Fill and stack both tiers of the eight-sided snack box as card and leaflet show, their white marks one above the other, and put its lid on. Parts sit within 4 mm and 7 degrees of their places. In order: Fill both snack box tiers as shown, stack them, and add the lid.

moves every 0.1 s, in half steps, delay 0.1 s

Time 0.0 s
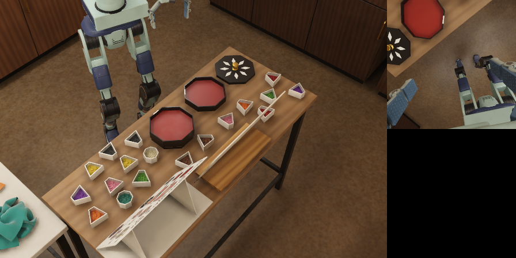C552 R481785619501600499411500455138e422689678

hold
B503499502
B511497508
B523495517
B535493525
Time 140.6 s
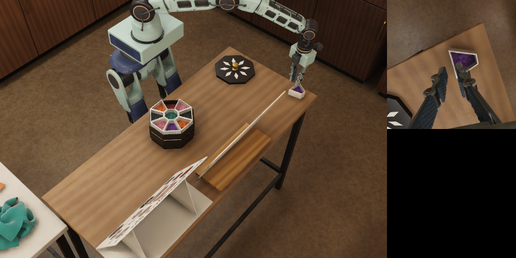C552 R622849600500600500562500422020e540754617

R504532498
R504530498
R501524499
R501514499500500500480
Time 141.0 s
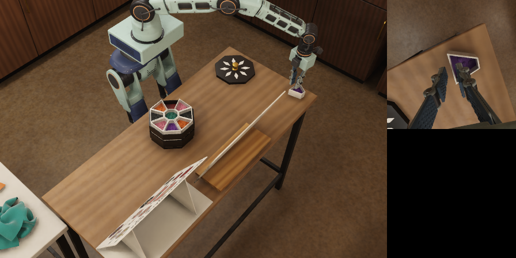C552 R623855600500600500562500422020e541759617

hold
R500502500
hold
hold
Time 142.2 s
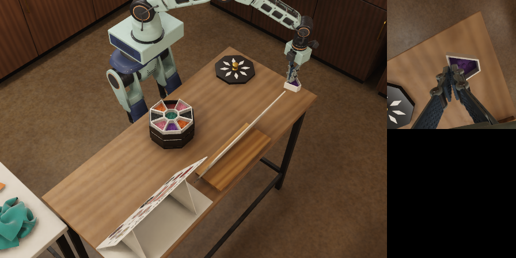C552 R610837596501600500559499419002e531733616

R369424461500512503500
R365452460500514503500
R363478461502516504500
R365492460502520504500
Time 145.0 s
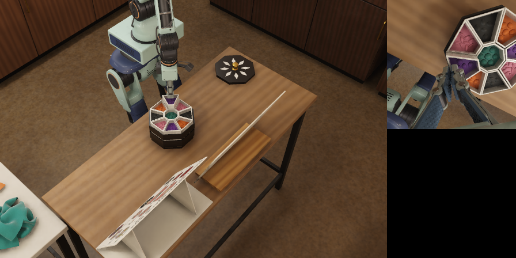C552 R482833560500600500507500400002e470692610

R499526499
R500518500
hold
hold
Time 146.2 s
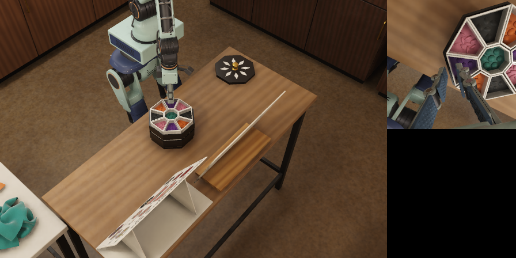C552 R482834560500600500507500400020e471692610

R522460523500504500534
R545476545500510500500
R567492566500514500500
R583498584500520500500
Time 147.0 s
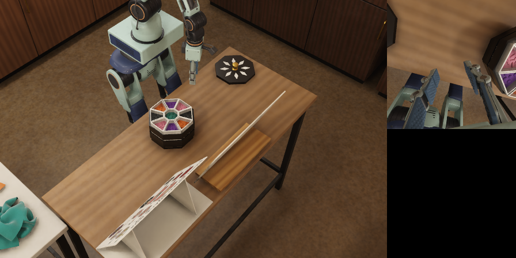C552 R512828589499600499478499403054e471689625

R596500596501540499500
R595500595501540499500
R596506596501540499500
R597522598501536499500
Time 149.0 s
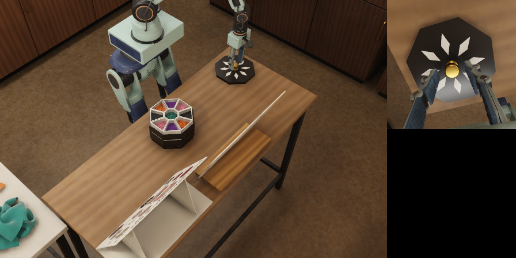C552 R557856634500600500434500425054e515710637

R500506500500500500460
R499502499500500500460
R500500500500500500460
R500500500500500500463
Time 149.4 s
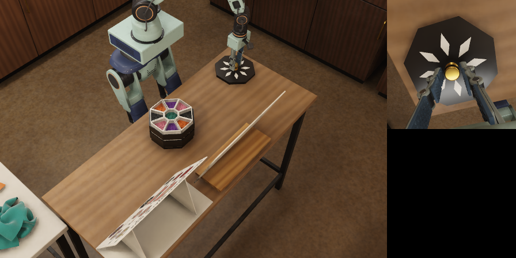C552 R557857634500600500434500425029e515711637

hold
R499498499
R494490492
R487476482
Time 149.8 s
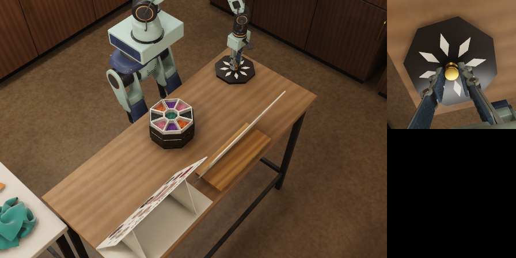C552 R557857634500600500434500425028e515710636

R472454463
R460434446
R449422435
R443418427
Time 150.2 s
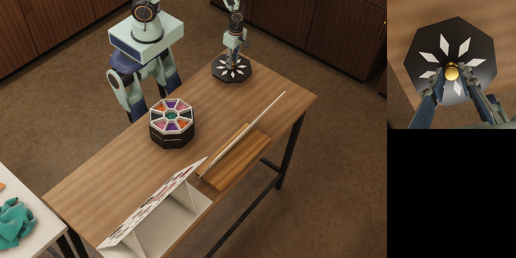C552 R549844623501600500434500425028e501700631

R443418424
R441422422
R441436422
R441452422
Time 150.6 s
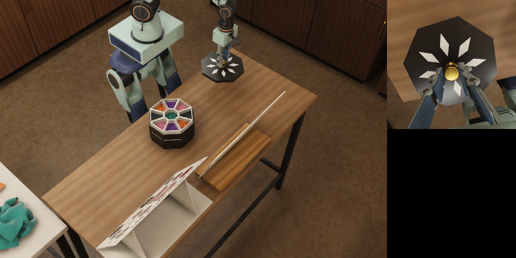C552 R536828606501600500434500425028e482692627

R441474422
R440490421500500500500
R441498422
R441498422
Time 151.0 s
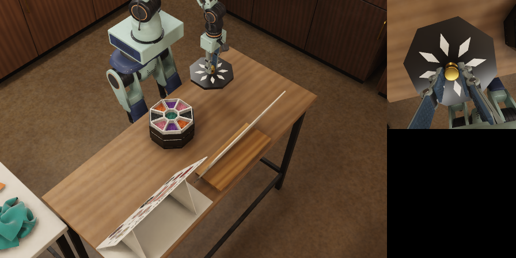C552 R522824589501600501434501425028e474690625

R443498424
R443500424
R441500422
R443500424
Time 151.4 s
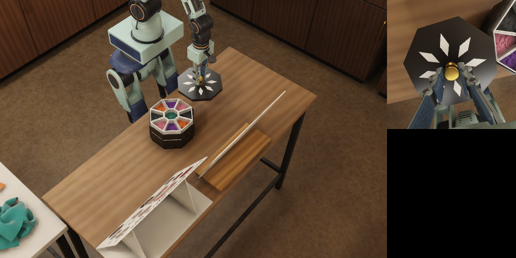C552 R509824573501600501434501425028e473690620

R446500429
R453500436
R469498457
R484498476
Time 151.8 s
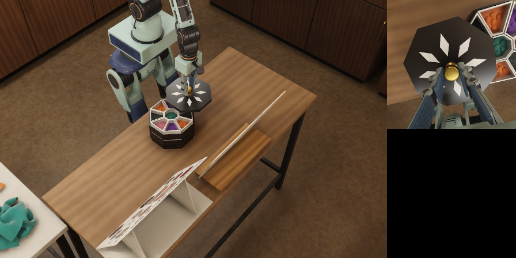C552 R499824559500600501434501425028e473692614

R493498493
hold
R500500500
hold
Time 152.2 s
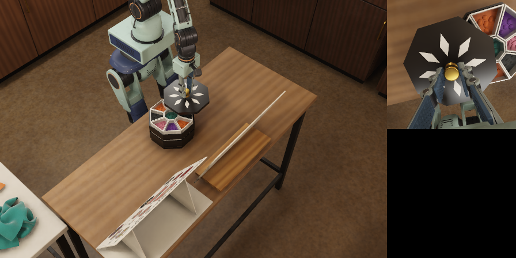C552 R498824558500600500434500425028e473692614

R500498497
R493498490
R485500481
R472500463
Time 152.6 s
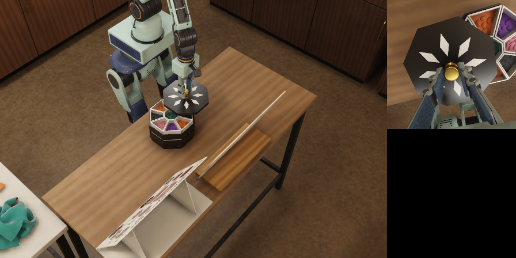C552 R497824556500600500434500425028e473692613

R460500446
R453502439
R455506440499500501500e510514466
R462506450
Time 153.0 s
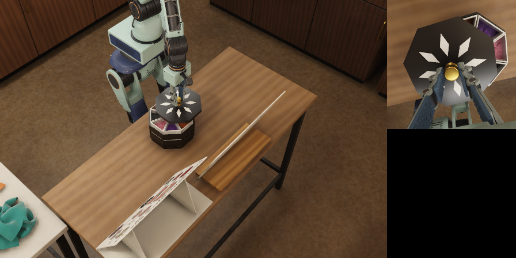C552 R487825544500600500434500425028e474695606

R475508465
R484510479
R493510490
R497510497
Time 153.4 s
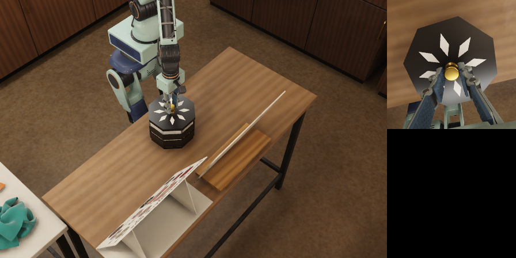C552 R483827539499600500434499425028e475697601

R500510500
R500510500
R500508500
R501506501
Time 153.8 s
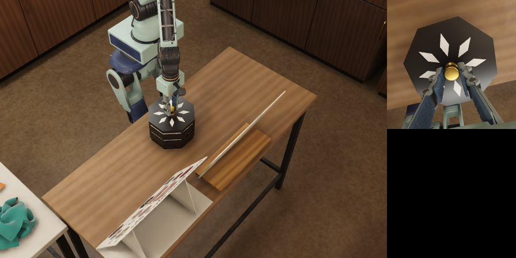C552 R483829539499600500434499425028e476697600

R501506501
hold
hold
R500502500500500500525
hold
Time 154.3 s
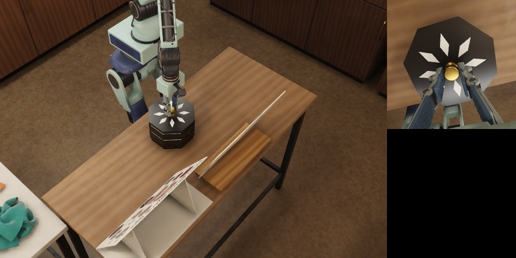C552 R483830539499600499434499425028e476697600

hold
hold
hold
hold
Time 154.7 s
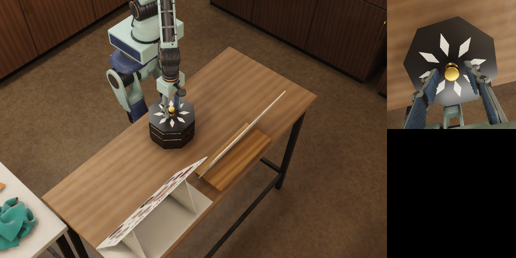C552 R483830539499600499434499425053e476698599

R500498500
R500488500
R500472500500500500540
R500448500500500500540
R500426500500500500540
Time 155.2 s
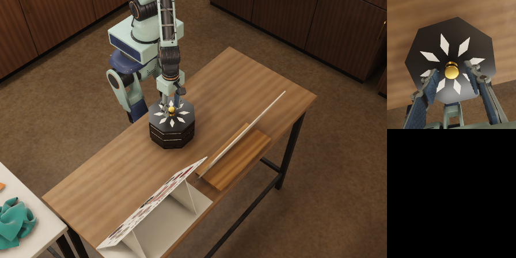C552 R483826539499600499434499425055e474695603

R500416500500500500540
R501418499500498500540
R499438499503500500540
R499462499503500500539
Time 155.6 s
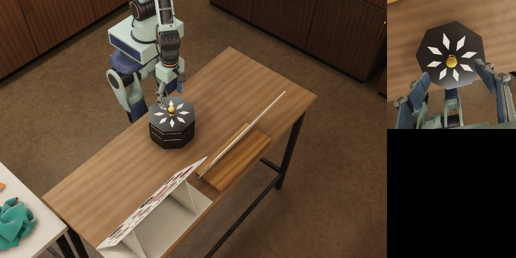C552 R483809539500600499434499425106e468691612

R501484499
R501496501
hold
hold
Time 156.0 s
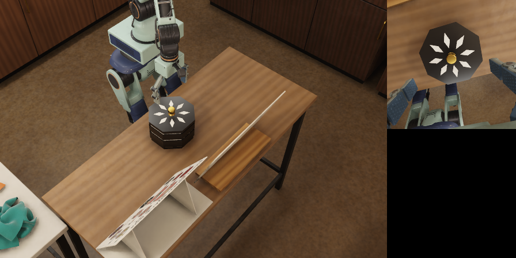C552 R483805539500600500434500425137e468691613

hold
hold
hold
hold
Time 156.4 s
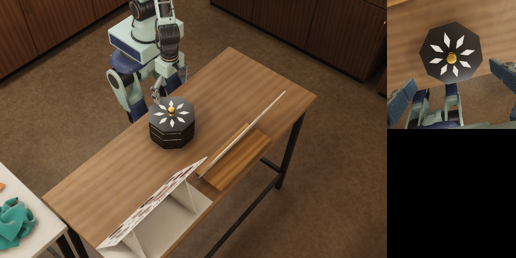C552 R483805539500600500434500425137e468691613

hold
hold
hold
hold
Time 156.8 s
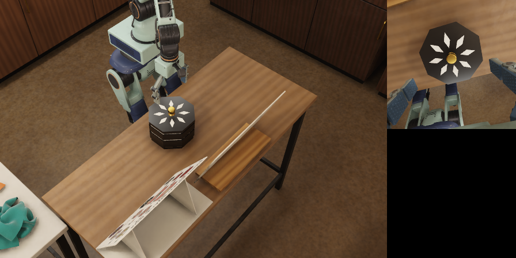C552 R483805539500600500434500425137e468691613

done
